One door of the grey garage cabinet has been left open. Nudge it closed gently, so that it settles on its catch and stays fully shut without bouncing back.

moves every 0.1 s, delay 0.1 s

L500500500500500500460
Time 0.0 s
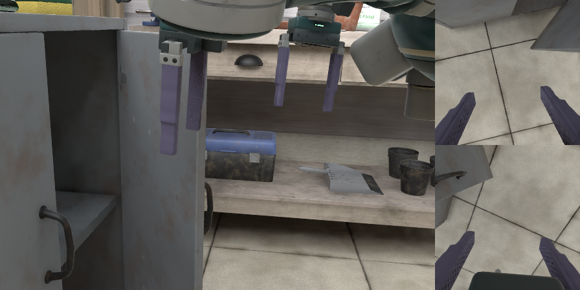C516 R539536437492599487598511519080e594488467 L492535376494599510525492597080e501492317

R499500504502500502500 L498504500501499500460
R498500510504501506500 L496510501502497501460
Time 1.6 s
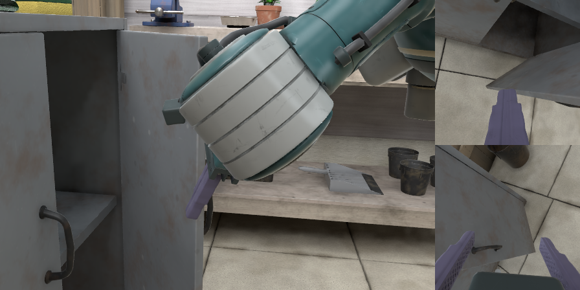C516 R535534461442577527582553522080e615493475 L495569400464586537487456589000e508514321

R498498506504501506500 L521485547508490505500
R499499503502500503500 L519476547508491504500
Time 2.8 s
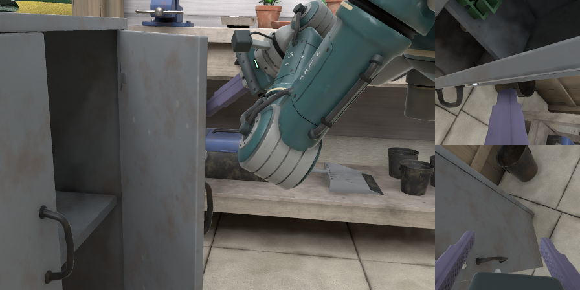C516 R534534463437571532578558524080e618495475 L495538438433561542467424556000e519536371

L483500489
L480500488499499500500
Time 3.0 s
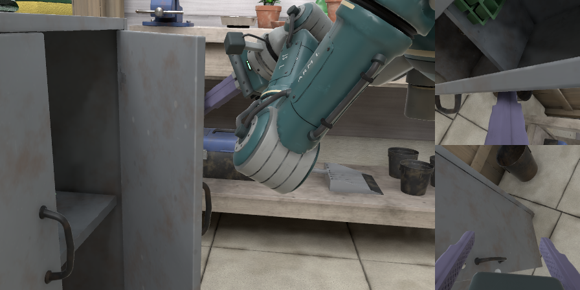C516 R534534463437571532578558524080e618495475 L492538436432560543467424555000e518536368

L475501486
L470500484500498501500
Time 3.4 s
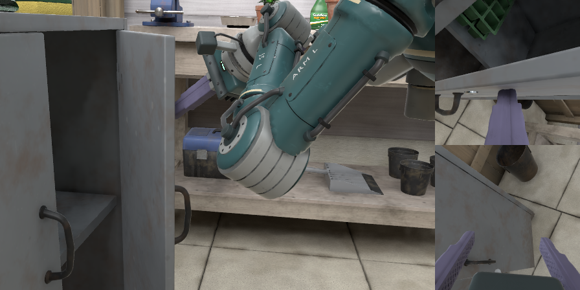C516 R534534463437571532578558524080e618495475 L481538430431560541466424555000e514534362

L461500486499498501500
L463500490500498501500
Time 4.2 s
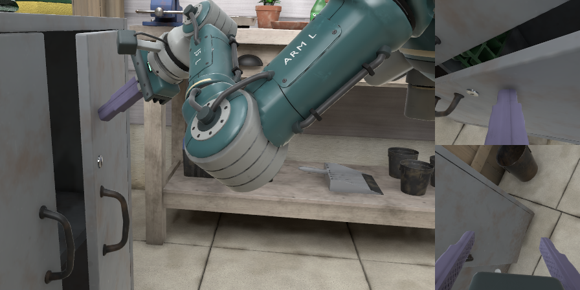C516 R534534463437571532578558524080e618495475 L455538424429559538466423554000e507529353

L486500499
L488500500500500501500
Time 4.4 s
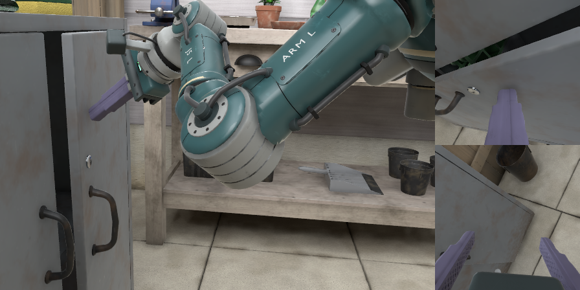C516 R534534463437571532578558524080e618495475 L452538424428558538466423555000e506528352

L490500500
hold
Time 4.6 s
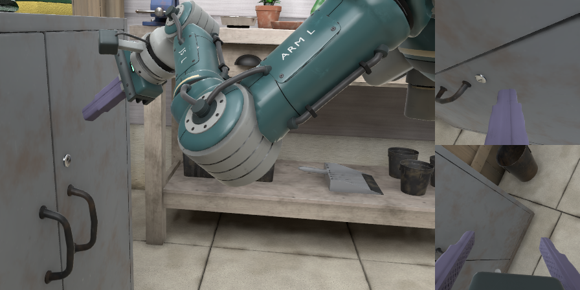C516 R534534463437571532578558524080e618495475 L449538424428558538467423555000e505527352

hold
L500500500
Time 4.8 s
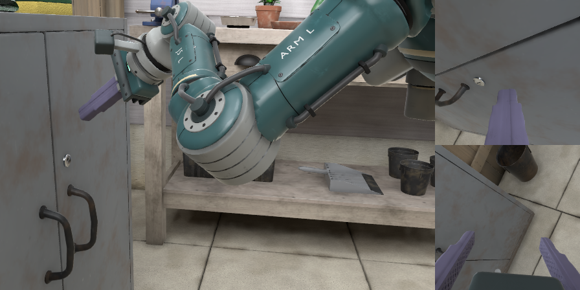C516 R534534463437571532578558524080e618495475 L448538424428558538467423555000e505527352

hold
L502500499500500500540
L510500497500500500540
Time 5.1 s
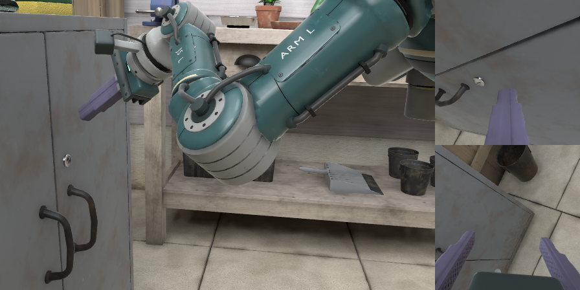C516 R534534463437571532578558524080e618495475 L448538424428558538467423555000e505527352

L520500494500499500540
L530500491500500500540
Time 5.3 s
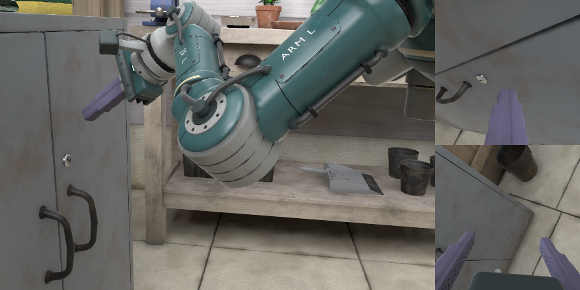C516 R534534463437571532578558524080e618495475 L451538423428558538467423554000e505527352

L537501489500500500540
L539501488500500500540
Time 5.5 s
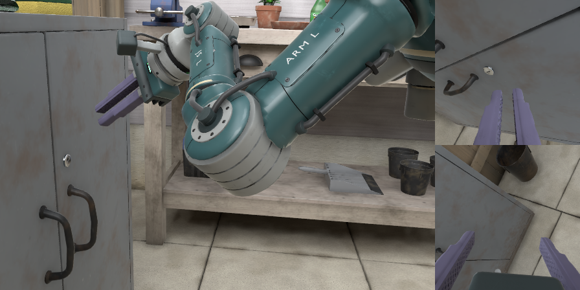C516 R534534463437571532578558524080e618495475 L460538420428558538467423554021e508530348

L536500489500500500540
L529500491500500500540
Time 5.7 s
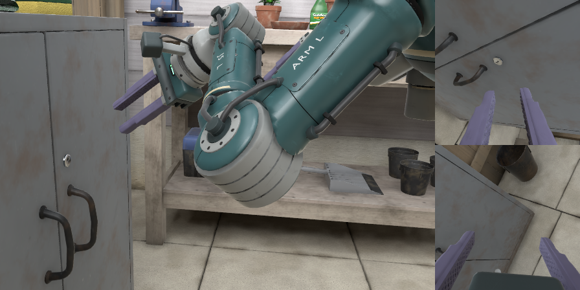C516 R534534463437571532578558524080e618495475 L466538418428557538467423554035e509530347

L521500493500500499540
L511501497499500499532
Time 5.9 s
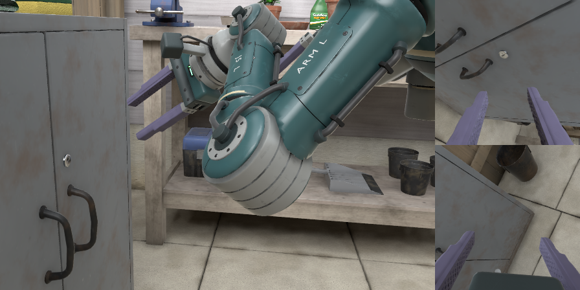C516 R534534463437571532578558524080e618495475 L473538416428558538467423554057e511532345

hold
L500500500
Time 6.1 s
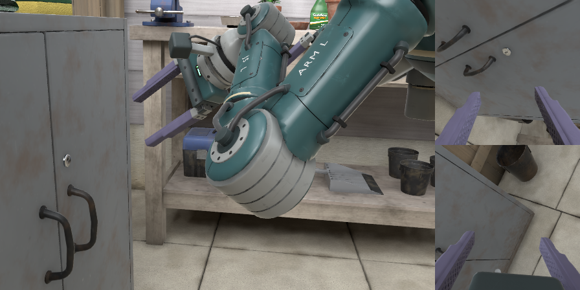C516 R534534463437571532578558524080e618495475 L473538416428558538467423555075e512532346

hold
hold
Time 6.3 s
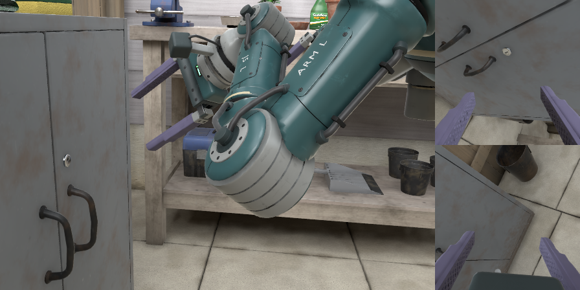C516 R534534463437571532578558524080e618495475 L473538416428558538467423555080e512532346

hold
hold
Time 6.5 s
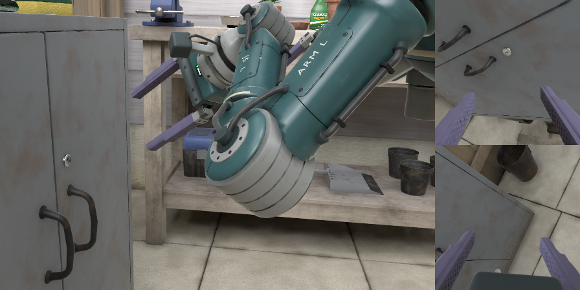C516 R534534463437571532578558524080e618495475 L473538416428558538467423555080e512532346

hold
hold
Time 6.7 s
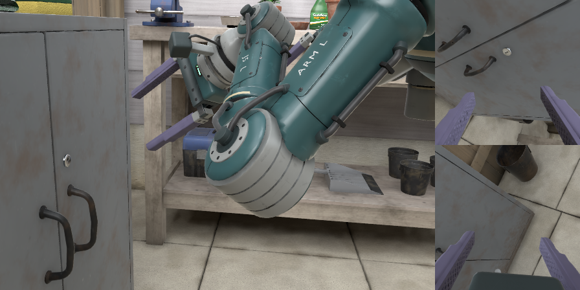C516 R534534463437571532578558524080e618495475 L473538416428558538467423555080e512532346

hold
hold
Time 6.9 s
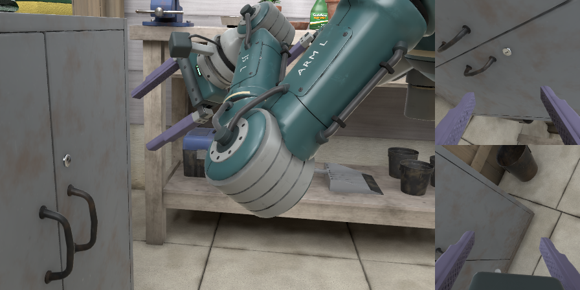C516 R534534463437571532578558524080e618495475 L473538416428558538467423555080e512532346

done
